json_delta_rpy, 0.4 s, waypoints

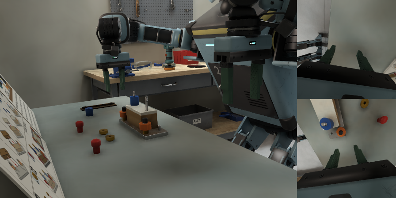R 537 -143 127, -1 0 -100, 100 0 -1, 44. L 445 373 168, 0 0 -100, 100 -1 0, 65. Base. Camera 864 785 290, -43 -88 -21, -89 45 -5

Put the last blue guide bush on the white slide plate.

{"right": {"position": {"x": 63.8, "y": -134.1, "z": -54.8}, "rotation": {"roll": -0.2, "pitch": -0.5, "yaw": 0.0}}, "left": {"position": {"x": -0.1, "y": 0.0, "z": -0.2}}}
